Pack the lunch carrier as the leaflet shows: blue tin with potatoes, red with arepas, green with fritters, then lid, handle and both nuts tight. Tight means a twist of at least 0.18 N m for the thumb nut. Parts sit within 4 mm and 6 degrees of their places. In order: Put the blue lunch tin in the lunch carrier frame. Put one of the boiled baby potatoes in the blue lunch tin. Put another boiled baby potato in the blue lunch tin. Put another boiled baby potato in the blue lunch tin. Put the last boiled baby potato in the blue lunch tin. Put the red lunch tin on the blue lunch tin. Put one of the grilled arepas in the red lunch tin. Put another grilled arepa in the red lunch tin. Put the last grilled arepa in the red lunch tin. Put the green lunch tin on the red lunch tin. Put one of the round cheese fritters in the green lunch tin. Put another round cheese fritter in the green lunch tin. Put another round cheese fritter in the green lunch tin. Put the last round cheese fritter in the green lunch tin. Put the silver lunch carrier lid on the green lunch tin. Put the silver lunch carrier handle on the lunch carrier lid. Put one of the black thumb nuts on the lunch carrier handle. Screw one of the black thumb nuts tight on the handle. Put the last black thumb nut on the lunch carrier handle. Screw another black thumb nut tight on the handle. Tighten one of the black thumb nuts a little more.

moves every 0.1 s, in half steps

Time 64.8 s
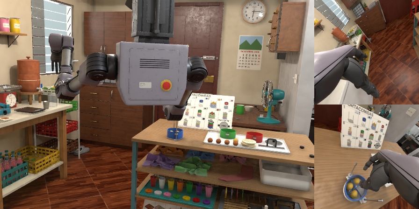C510 R540600731487599508582506557019t515522625i523570626m505544574r489540566l473538559e532586639 L359542678500600500524500403096t515512623i526395624m505394625r484394622l460398603e388558613

R602518478491500489500
R608532477491500489500
R607530479491500489500
R605530478489500488500
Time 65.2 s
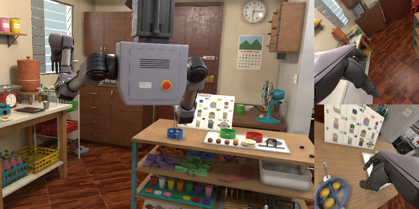C510 R563605726494600502583504556019t515522625i523570626m505544574r489540566l473538559e547590637 L359542678500600500524500403096t515512623i526395624m505394625r484394622l460398603e388558613

R608532477489500488500
R605532478491500489500
R605530478493500488500
R605530478492500487500
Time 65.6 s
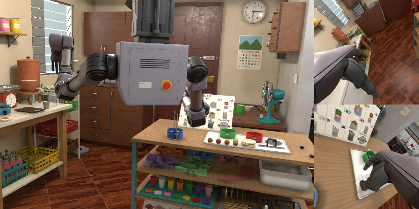C510 R585612721503600495583501556019t515522625i523570626m505544574r489540566l473538559e564592632 L359542678500600500524500403096t515512623i526395624m505394625r484394622l460398603e388558613

R606532476491500489500
R608532477491500489500
R605532478492502487500
R604530479492502487500
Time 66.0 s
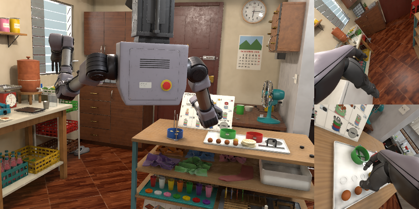C510 R608619715511599488583498556019t515522625i523570626m505544574r489540566l473538559e579591627 L359542678500600500524500403096t515512623i526395624m505394625r484394622l460398603e388558613

R605530478492500490500
R608530477491500489500
R602532478492500487500
R600536479493500488500
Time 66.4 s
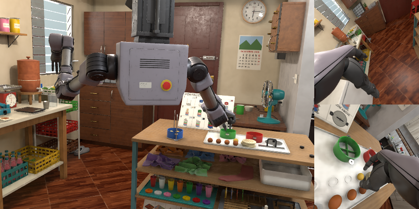C510 R630625710519596481583495556019t515522625i523570626m505544574r489540566l473538559e590587624 L359542678500600500524500403096t515512623i526395624m505394625r484394622l460398603e388558613

R577538483496500492500
R543540491496500495500
R514534497
hold
